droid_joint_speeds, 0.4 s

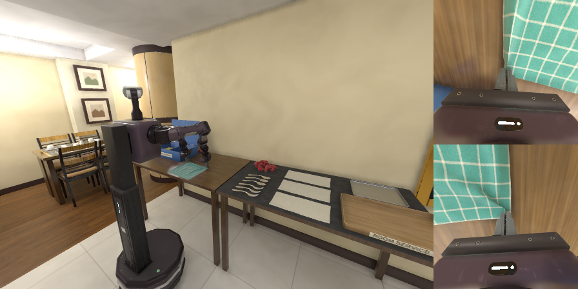R joints 94 23 -127 74 -48 4 55, 603 -163 27, 20 3 -98, 98 -1 20, 2. L joints 93 13 -127 70 -49 6 60, 607 97 28, 20 -3 -98, -98 1 -20, 3. Torso joints 747. Base. Camera -591 -1067 656, 81 53 -26, 54 -84 -3

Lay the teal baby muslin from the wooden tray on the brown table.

[-0.01, 0.01, 0.00, 0.00, 0.02, 0.00, -0.01, 1.00, 0.00, 0.01, 0.00, 0.01, 0.02, -0.01, 0.00, 0.95, 0.000, 0.000, 0.000, 0.000]
